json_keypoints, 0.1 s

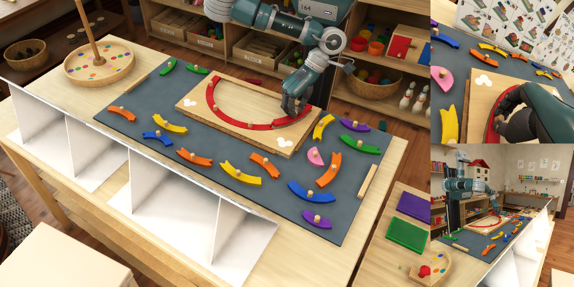R 422 113 64, 2 3 -100, 86 -50 0, 6, tips 15 37 125, 24 58 125, 6 59 126, -10 40 63, -22 39 57. Base. Camera 1186 395 780, -54 -42 -73, -57 82 -6
{"arm": {"points": [419.5, 109.3, 184.1, 410.3, 119.9, 64.2, 432.9, 106.7, 64.1], "thumb": [15.1, 37.4, 124.7], "index": [23.6, 58.2, 125.4], "middle": [6.4, 58.9, 125.6], "ring": [-10.0, 40.3, 62.9], "little": [-21.7, 39.4, 56.6]}, "base": [0.0, 0.0, 0.000]}

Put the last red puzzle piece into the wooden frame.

{"arm": {"points": [419.9, 109.9, 183.2, 413.0, 118.1, 63.3, 430.3, 107.9, 63.2], "thumb": [15.2, 40.8, 123.8], "index": [23.5, 57.3, 125.4], "middle": [6.0, 56.1, 124.6], "ring": [-10.0, 40.4, 63.3], "little": [-21.4, 39.4, 56.5]}, "base": [0.1, 0.0, 0.000]}
